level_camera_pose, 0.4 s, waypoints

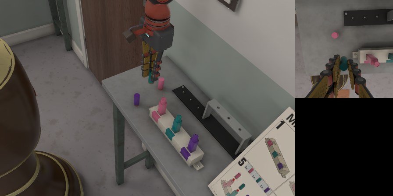R 53 599 619, 0 100 1, 54 0 -84, 17. Base. Camera 729, 5 76 65, 100 -7 0
R513650405500600501554500416017 B500500500

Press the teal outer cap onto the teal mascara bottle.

R523640386500600500554500416010
